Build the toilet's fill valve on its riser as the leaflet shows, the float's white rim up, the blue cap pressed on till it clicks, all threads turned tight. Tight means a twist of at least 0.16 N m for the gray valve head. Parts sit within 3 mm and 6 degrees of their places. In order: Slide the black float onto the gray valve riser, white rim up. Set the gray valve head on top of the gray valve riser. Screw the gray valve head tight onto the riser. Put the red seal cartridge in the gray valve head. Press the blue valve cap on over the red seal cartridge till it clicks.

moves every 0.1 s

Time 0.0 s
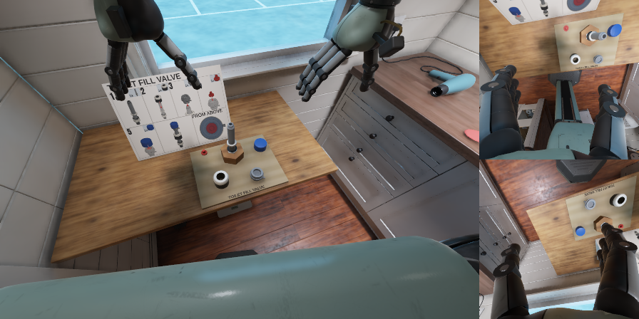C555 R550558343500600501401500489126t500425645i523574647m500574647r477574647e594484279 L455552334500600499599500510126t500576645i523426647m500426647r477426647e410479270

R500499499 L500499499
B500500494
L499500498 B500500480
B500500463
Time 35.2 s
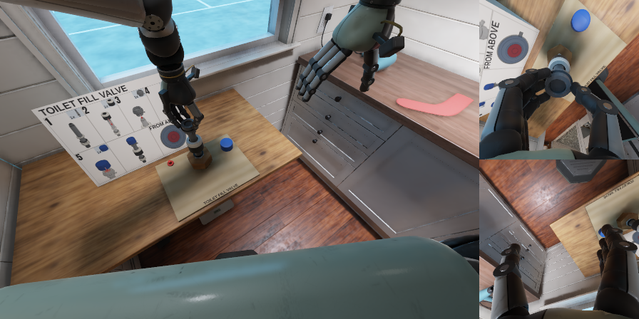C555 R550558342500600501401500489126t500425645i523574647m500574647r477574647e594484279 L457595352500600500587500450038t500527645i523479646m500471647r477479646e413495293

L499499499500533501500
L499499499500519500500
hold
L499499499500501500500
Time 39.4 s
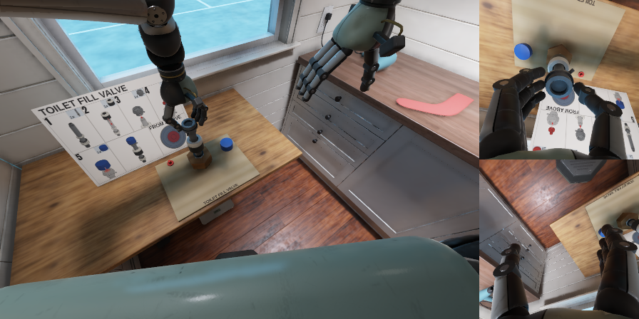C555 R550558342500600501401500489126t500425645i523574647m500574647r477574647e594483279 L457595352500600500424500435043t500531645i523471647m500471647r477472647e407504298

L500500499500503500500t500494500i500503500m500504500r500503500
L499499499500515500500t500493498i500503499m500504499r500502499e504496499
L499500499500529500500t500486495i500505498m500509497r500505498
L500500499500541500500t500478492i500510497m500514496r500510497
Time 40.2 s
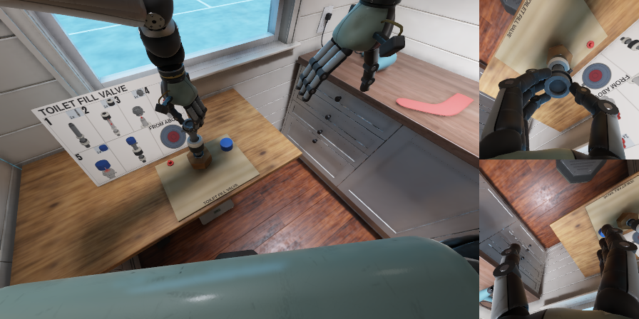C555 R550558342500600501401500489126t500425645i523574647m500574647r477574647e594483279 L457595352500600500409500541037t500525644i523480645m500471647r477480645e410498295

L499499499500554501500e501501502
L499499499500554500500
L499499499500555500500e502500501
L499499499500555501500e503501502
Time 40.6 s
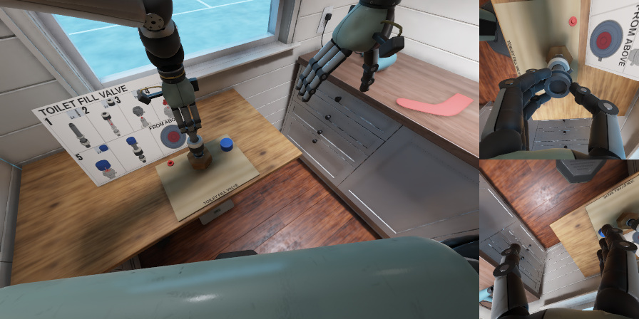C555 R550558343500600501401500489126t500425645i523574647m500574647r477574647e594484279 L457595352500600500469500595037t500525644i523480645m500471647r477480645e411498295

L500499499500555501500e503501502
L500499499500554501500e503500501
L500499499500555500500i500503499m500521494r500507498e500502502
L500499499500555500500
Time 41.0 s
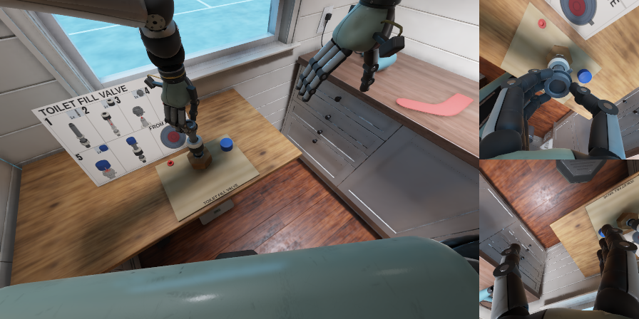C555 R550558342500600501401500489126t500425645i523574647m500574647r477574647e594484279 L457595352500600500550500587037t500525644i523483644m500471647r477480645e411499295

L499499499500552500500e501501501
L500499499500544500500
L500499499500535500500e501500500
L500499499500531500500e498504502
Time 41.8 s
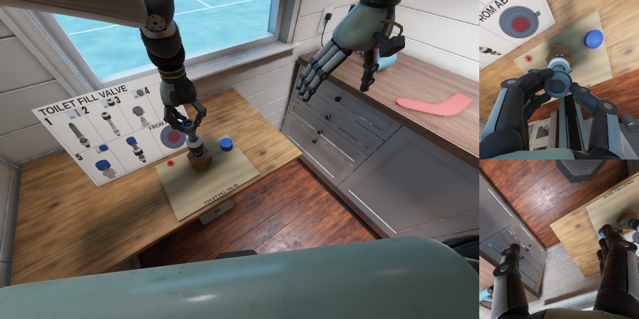C555 R550558342500600501401500489126t500425645i523574647m500574647r477574647e594484279 L457595352499600500600501497037t500525644i523483644m500471647r477480645e411498295

L499499499500529500500
L499499499500529500500e501501501
L500499499500528500500e499504502
L499499499500496500500e502501501
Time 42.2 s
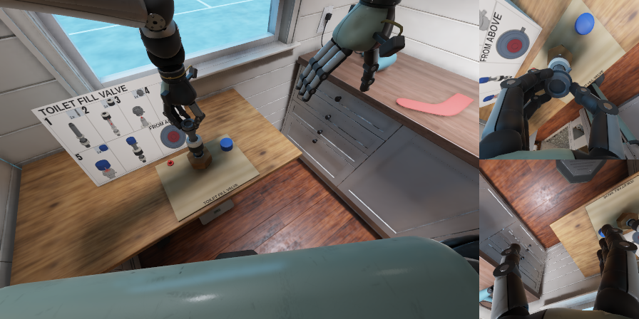C555 R550558342500600501401500489126t500425645i523574647m500574647r477574647e594483279 L457595352499600500592501461037t500525644i523482644m500470647r477481645e411499295

L499499499
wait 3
Lt500485496i500502500m500517496r500505499
Lt500494499i500501500m500507499r500502500
Lt500501500i500499500m500499500r500499500
hold
Li500499500m500499500
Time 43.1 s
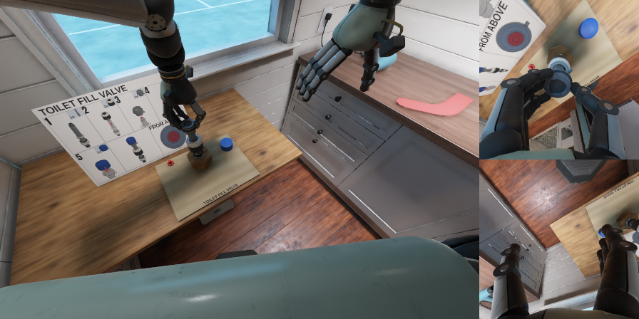C555 R550558342500600501401500489126t500425645i523574647m500574647r477574647e594483279 L457595352499600500596501473041t500527644i523482645m500468647r477480645e411498295

Lt500501500i500498500r500499500
Lt500502500i500497500m500498500r500497500
Lt500507500i500489501m500494500r500490501
Lt500511500i500482501m500491499r500483500
Li500485501m500494499r500486500
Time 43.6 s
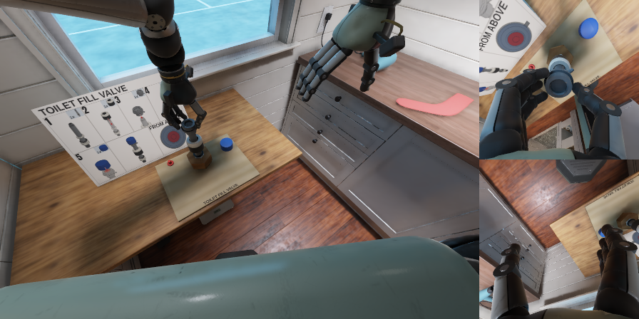C555 R550558342500600501401500489126t500425645i523574647m500574647r477574647e594483279 L457595352499600500596501473051t500532644i523473645m500464647r477471646e411498295

Lt500506500i500491501m500498499r500493500
Lt500498501i500502501m500502500r500502501
L499493498500497500500t500494501i500508501m500506500r500508501
L497487498500492500500t500490500i500510500m500509500r500510500
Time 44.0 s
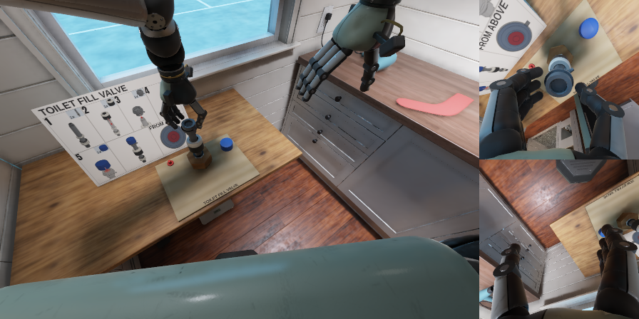C555 R550558342500600501401500489126t500425645i523574647m500574647r477574647e594483279 L457594352499600500597501475054t500535645i523468647m500463647r477467647e411498295

L484480496500487500500t500495500i500505500m500511500r500505500
L469478493500482500500t500495500i500504500m500505500r500505500
L456486492500480499500t500497500m500505500
L451500491500479499500i500501500m500501500r500501500
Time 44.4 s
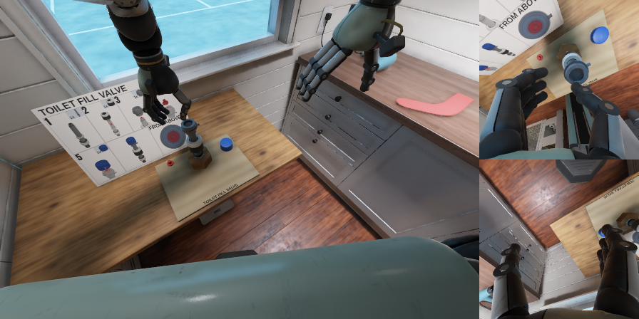C555 R550558342500600501401500489126t500425645i523574647m500574647r477574647e594484279 L445587350500600500600500500039t500528645i523474647m500472647r477474647e402496289

L456518492500479500500t500494498i500503499m500503499r500503499
L464534493500480501500t500499500i500501500m500502500r500501500
L476544495500480500500e475531508
L485548496500480500500e479535512
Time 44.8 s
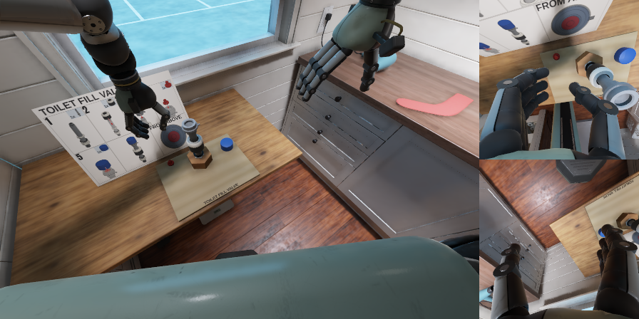C555 R550558343500600501401500489126t500425645i523574647m500574647r477574647e594484279 L429600348500600500595500531034t500526645i523475646m500474646r477475646e389505288

L491551497500480500500e487532514
L495551498501480500500e490536515
L499547498501483500500e492538515
L501543498501486500500
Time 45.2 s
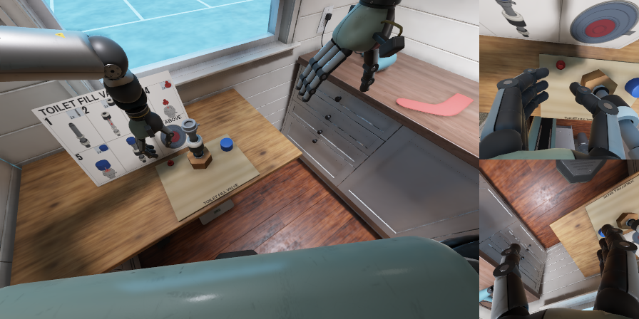C555 R550558342500600501401500489126t500425645i523574647m500574647r477574647e594484279 L427622348500600500582500557034t500527645i523475647m500475646r477475646e384521294

L501531499501491500500
L501516499
L501506498
hold
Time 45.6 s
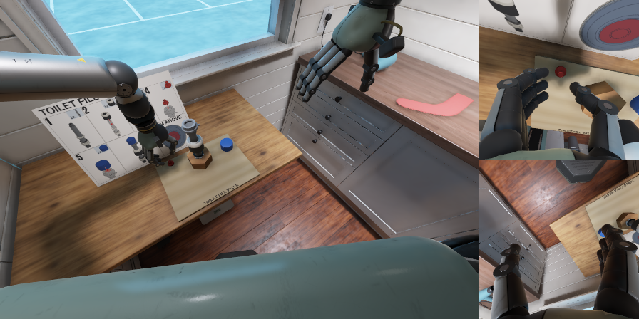C555 R550558342500600501401500489126t500425645i523574647m500574647r477574647e594484279 L427632347500600500577500564034t500527645i523475647m500475646r477475646e383527296

hold
hold
hold
L500506501t500496500i500504500m500503500r500503500
L501514503t500493500i500507500m500507500r500507500e504513508
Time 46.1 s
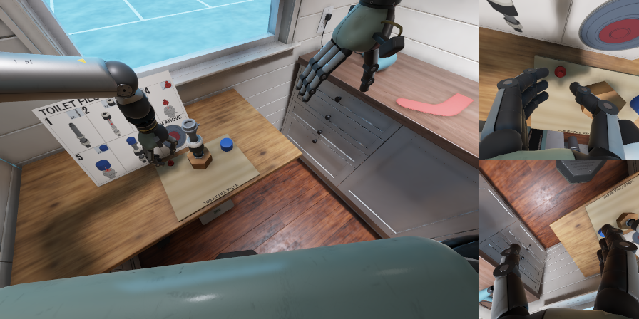C555 R550558342500600501401500489126t500425645i523574647m500574647r477574647e594484279 L427633348501600500577499564033t500526645i523476647m500475646r477476646e384527296

L500518502t500490500i500510500m500510500r500510500e501521508
L500518501t500489500i500511500m500511500r500511500e500519506
L500515500t500497500i500501500m500501500r500501500
L500509499t500490496i500505498m500505498r500505498
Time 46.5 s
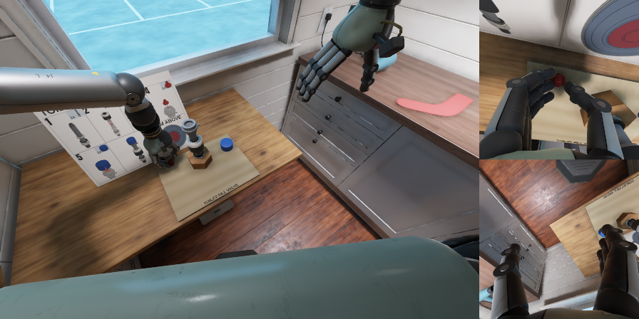C555 R550558342500600501401500489126t500425645i523574647m500574647r477574647e594484279 L427641349501600500577499564014t500516645i523486647m500485647r477486647e384534299

L500504498t500498500i500503500m500502500r500502500
Lt500497500i500504500m500504500r500504500
Lt500502501i500499501m500499501r500499501
Lt500493497i500502499m500503499r500502499
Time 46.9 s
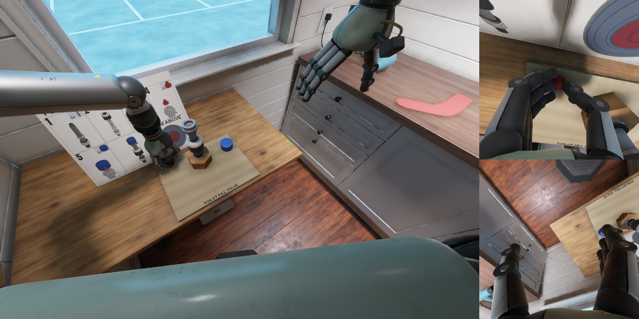C555 R550558342500600501401500489126t500425645i523574647m500574647r477574647e594484279 L427642349501600500577499564010t500514644i523489646m500486647r477488646e383535299

Lt500485493i500506497m500507497r500506497
Lt500485493i500507497m500508497r500507497
Li500506498m500510496r500506498
L500499499t500492496m500513495
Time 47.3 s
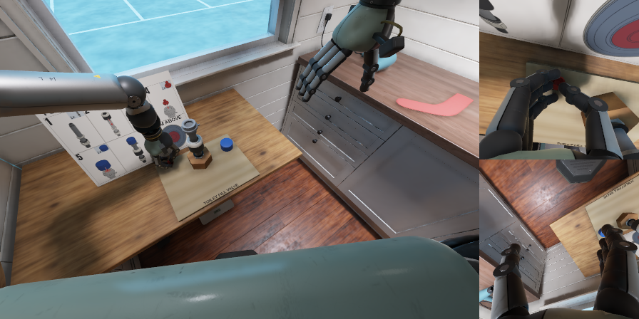C555 R550558342500600501401500489126t500425645i523574647m500574647r477574647e594484279 L427642349501600500577499564006t500507642i523494644m500484647r477494644e384535299

L500494499t500494498m500514495
L500486499
L501471500t500495499i500499501r500499501
L503459500m500513496
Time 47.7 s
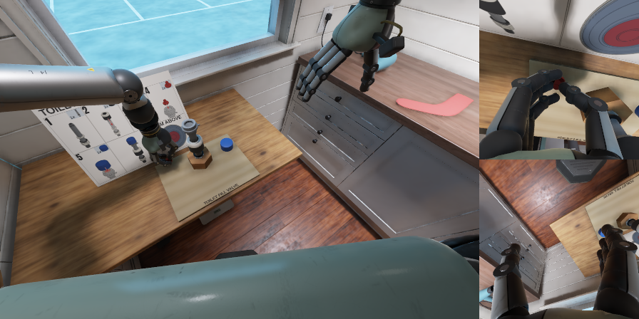C555 R550558342500600501401500489126t500425645i523574647m500574647r477574647e594484279 L427635349501600501577499564007t500508643i523496644m500484647r477495644e383532297

L506451500t500495499m500512496e507470494
L509449500t500495498m500509497
L512447501t500496499r500499501
L514449501t500497499i500498501m500508498r500498501e515473497
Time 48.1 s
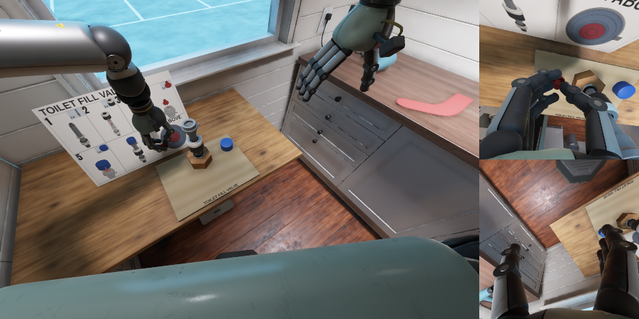C555 R550558342500600501401500489126t500425645i523574647m500574647r477574647e594484279 L431613349500600501577499564007t500509644i523495644m500485647r477494644e385519294

L517450502t500499500e521468497
L521452502i500498501m500507498r500498501e527464496
L528454502t500499500i500498501e530468498
L532460502t500499500m500506498r500498501e533473501
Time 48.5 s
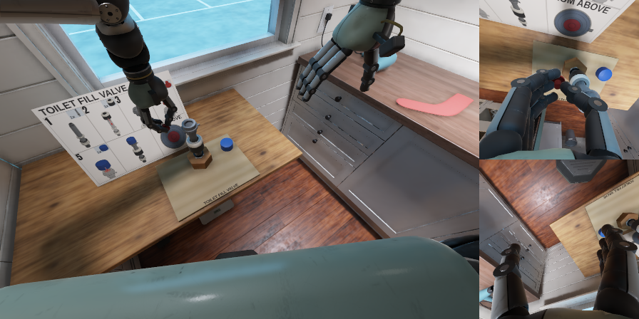C555 R550558342500600501401500489126t500425645i523574647m500574647r477574647e594483279 L440592350500600501577499564008t500511645i523493645m500485647r477492646e395504292

L537473503t500500499i500498501m500505498e536479504
L538486504t500500499r500498500e534488509
L529497503i500498500m500504498
L516502501i500499500m500504499
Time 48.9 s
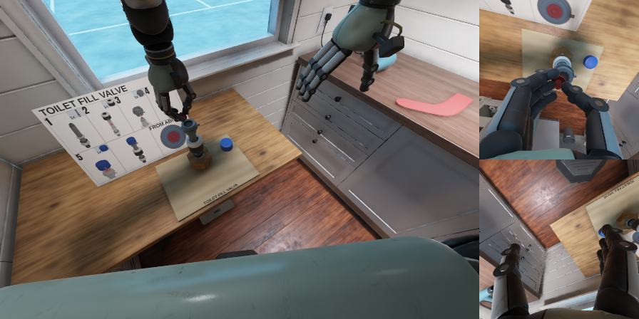C555 R550558343500600501401500489126t500425645i523574647m500574647r477574647e594484279 L455585352500600500577500563009t500513645i523491646m500486647r477490646e408498294

L506502499t500496499i500501500m500505499r500501500
Lt500493498i500502499m500506498r500502499
L499499498t500492498i500503499m500507498
Lt500494498i500502499
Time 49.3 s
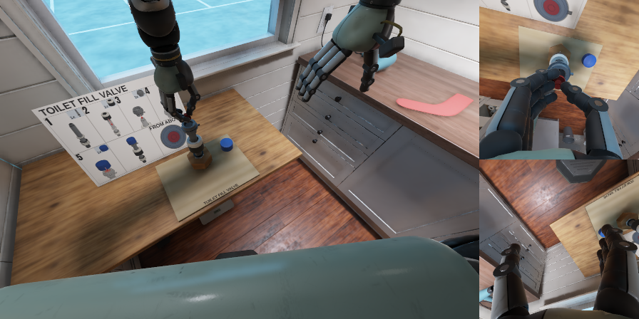C555 R550558342500600501401500489126t500425645i523574647m500574647r477574647e594484279 L457585352500600500577500563008t500511644i523492646m500486647r477491645e409498295

Lt500496498i500501500m500506498r500501500
Lt500497499i500499500r500500501
Lt500498500m500506498
Lt500499500r500499501
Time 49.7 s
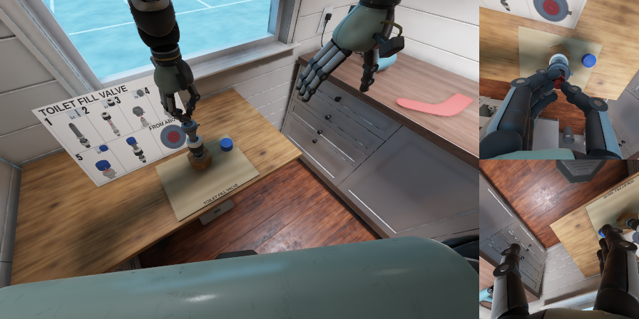C555 R550558342500600501401500489126t500425645i523574647m500574647r477574647e594484279 L457585352500600500577500563008t500511645i523492645m500485648r477492646e409498295

L499500499t500499500i500499501m500505498r500499500
L500505500t500499499
L500510500t500500499i500498500m500504498r500499500
L500512500i500499500r500499500
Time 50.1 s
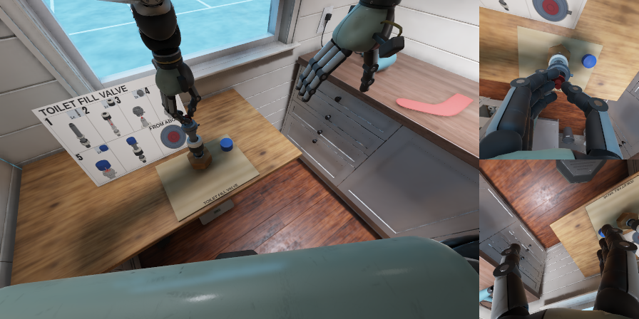C555 R550558343500600501401500489126t500425645i523574647m500574647r477574647e594484279 L457588353500600500577500563009t500512645i523491646m500486647r477491646e409500296

L499510499m500503499
L499508499t500496499i500501500m500504499r500501500
L500506498t500493497i500502499m500506498r500502499
L500503498t500492497i500503499
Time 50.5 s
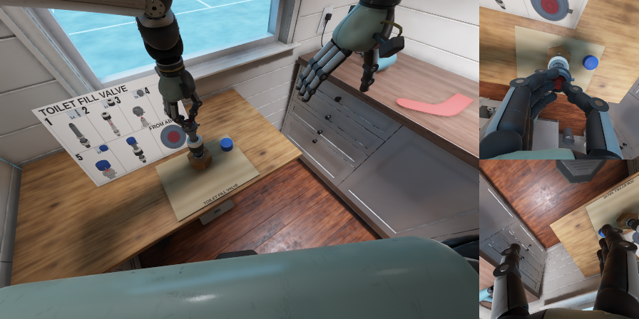C555 R550558342500600501401500489126t500425645i523574647m500574647r477574647e594484279 L457592353500600500577500564009t500512645i523491646m500486647r477491646e408502297

Lt500494498
Li500501500
Lt500496499
Lt500497499m500506498
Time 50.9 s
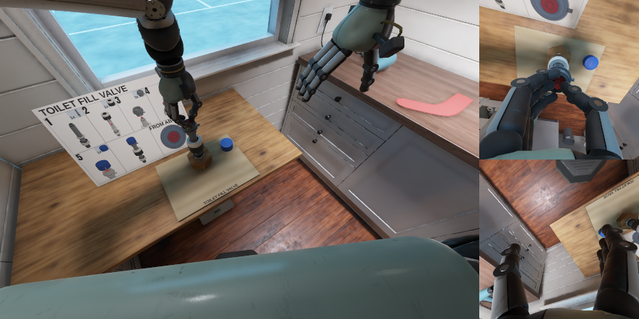C555 R550558342500600501401500489126t500425645i523574647m500574647r477574647e594484279 L457592353500600500577500564008t500511644i523493645m500486647r477492645e408502297

Lt500499499m500502499
Lt500500499m500499500
Lt500501500i500499500r500499500
L499499499i500498500m500499500r500498500
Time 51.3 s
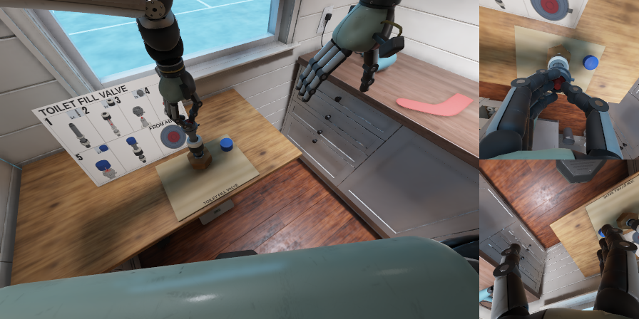C555 R550558342500600501401500489126t500425645i523574647m500574647r477574647e594484279 L457592353500600500577500564010t500512644i523493645m500484647r477492645e408502297

L500494499500504500500t500501500m500499500
L502487500500511500500t500503500i500496500m500497500r500496500
L512481507500519500500t500508500i500491500m500494499r500492500
L523480516500525500500t500511500i500488501m500492499r500488501
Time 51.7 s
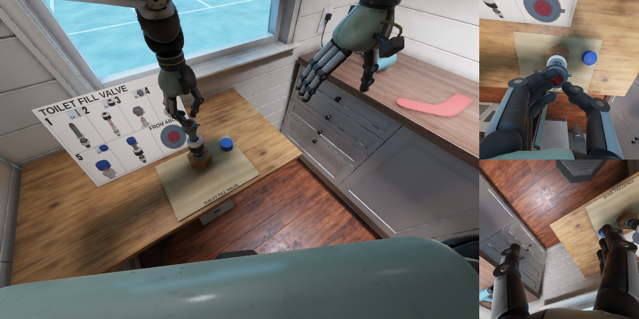C555 R550558342500600501401500489126t500425645i523574647m500574647r477574647e594484279 L460587354500600500587500550016t500515644i523489645m500481647r477488645e412499296

L532493523500527500500t500513500i500486501m500490499r500487501
L537510527500528500500t500513500i500486501m500489500r500486501
L534525525500528500500t500513501i500486501m500489501r500487501
L528534521501528500500t500513500i500487500m500488500r500487500
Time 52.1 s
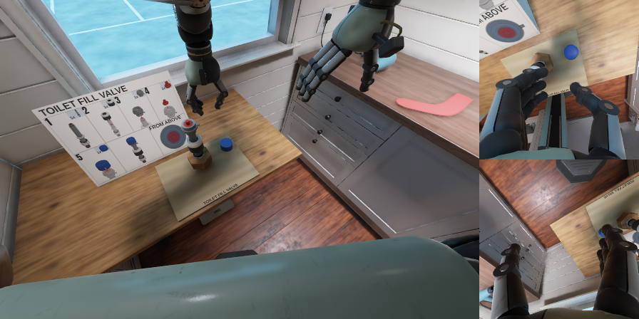C555 R550558343500600501401500489126t500425645i523574647m500574647r477574647e594484279 L473589364500600499599500515038t500527644i523474646m500471646r477474646e431502303

L521541515501528500500t500513500i500487500m500488500r500488500
L516546511501527500500t500513500i500488500m500488500r500488500
L510549507501521500500t500513500i500488500m500489500r500488500e511534518
L505550504501513500500m500493500e502539519
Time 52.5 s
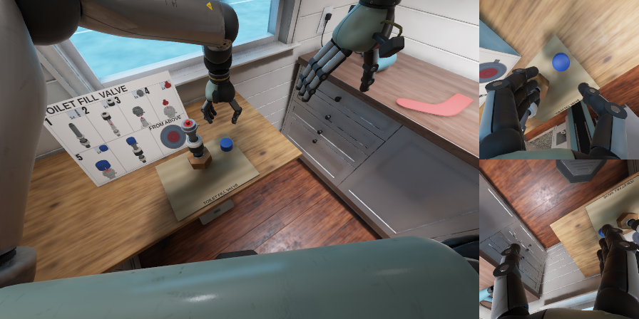C555 R550558342500600501401500489126t500425645i523574647m500574647r477574647e594484279 L482610371499600500596501471070t500543645i523458647m500456647r477458647e441513310

L501549501500506499500m500497500e499536516
L499543499e498531512
L498530498501500500500e497525508
L498516497e497517505
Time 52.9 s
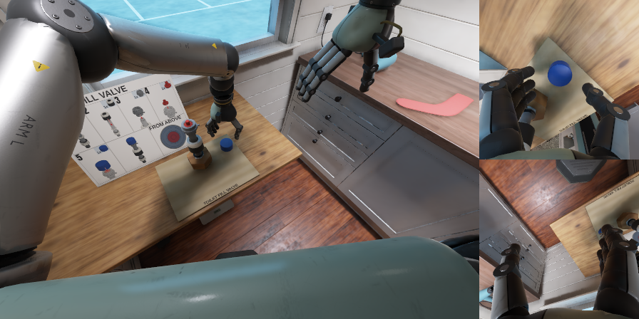C555 R550558342500600501401500489126t500425645i523574647m500574647r477574647e594484279 L483629371500600499594500466078t500548645i523453647m500453647r477453646e440527315

L498506497
L499501498
hold
hold
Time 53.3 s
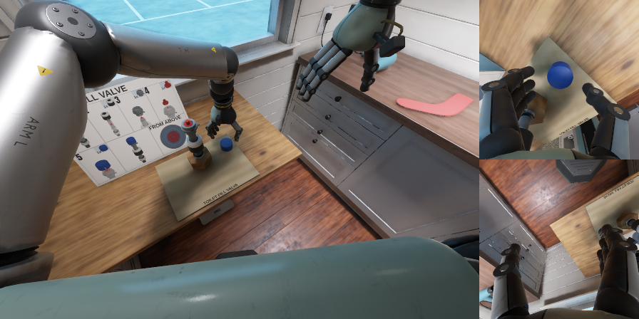C555 R550558342500600501401500489126t500425645i523574647m500574647r477574647e594484279 L483631371500600500594500466078t500548645i523453647m500453647r477453646e439528316

L500507497t500496500i500503500m500503500r500504500
L500515496t500492500i500507500m500506500r500507500
L500521496t500489500i500510500m500509500r500510500
L500522497t500489500i500511500m500511500r500511500
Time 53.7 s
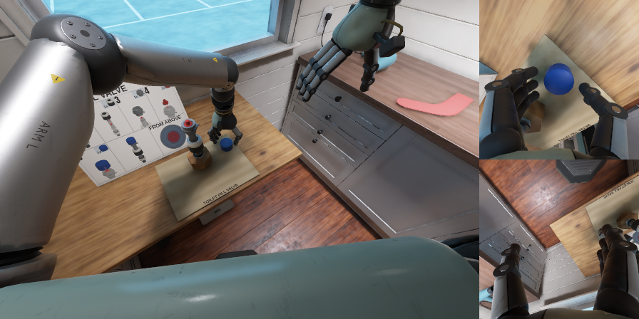C555 R550558342500600501401500489126t500425645i523574647m500574647r477574647e594483279 L483638371500600500594500466064t500541645i523460647m500459647r477461646e440532316

L499518497t500489500i500512500m500512500r500512500
L499511498t500489500i500512500m500512500r500512500
L499504499t500497500i500501500m500502500r500501500
Lt500490498i500503499m500505499r500502499
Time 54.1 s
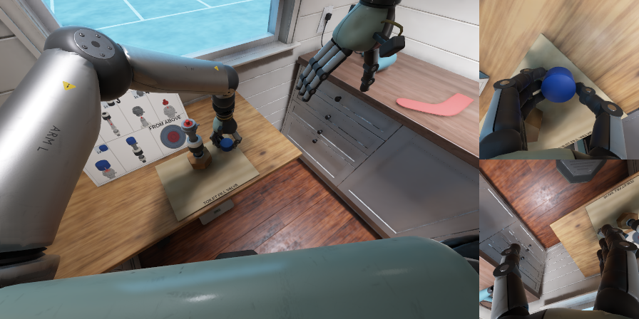C555 R550558342500600501401500489126t500425645i523574647m500574647r477574647e594484279 L483642370500600500594500466051t500534645i523470647m500465647r477470647e440535317

Lt500482495i500505498m500510497r500505498
L498501499t500479494i500509498m500513497r500509498
Lm500515497
L498499499t500479494i500510498m500519497r500509499
L498494499
